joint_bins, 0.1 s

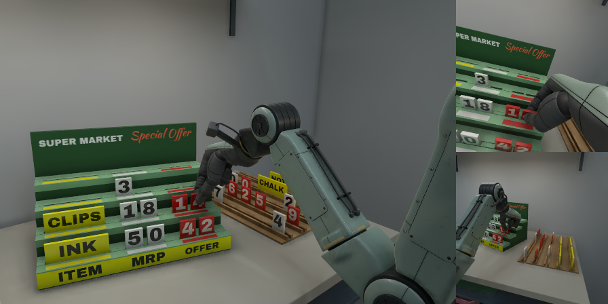R joints -19 4 130 -1 -85 34, 559 200 105, 15 39 -91, 98 -14 11, 0, tips 20 45 148, 22 65 150, 8 54 76, -14 52 68. Torso joints 633. Base. Camera -169 424 416, 90 -35 -27, -36 -93 3

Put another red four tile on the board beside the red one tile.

127 124 129 126 137 128 0 128 126 128 128 130 129 128 128 128 128 128 128 128 128 128 128
